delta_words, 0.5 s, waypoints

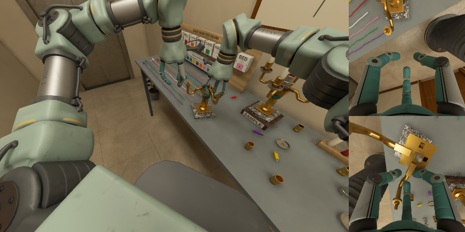R 179 327 449, -5 100 5, 100 5 6, 27, tips 0 -22 147, 18 12 146, -19 11 147. L 5 249 425, 8 99 6, 54 1 -84, 34, tips 0 25 147, 22 -13 147, -22 -13 147. Base. Camera 498, 0 73 68, 100 0 0

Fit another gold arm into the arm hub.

R up 10 near 1 tipaway 4 tipleft 3 open 3t500500500i506500501m500500500 L left 1 open 1t500500501i500500500m500500500 B500500500
